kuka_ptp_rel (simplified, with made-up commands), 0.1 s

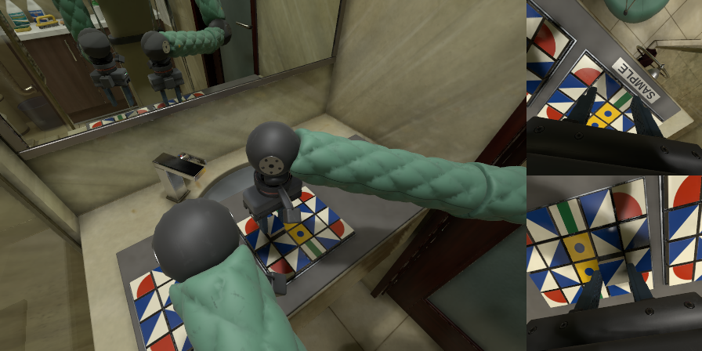R joints 17 11 -50 101 21 -103 52, 569 62 60, 0 0 -100, -1 100 0, 39. L joints -13 -1 -1 122 -1 -109 32, 469 227 77, 0 0 -100, -51 86 0, 54. Torso joints 945. Camera 316 236 510, 61 -37 -70, -54 -84 -3

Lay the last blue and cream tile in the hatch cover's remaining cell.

R: PTP_REL {A1 -0.04, A2 -0.03, A3 -0.04, A4 -0.19, A5 -0.06, A6 0.19, A7 -0.04}
R: GRIP(35.1)
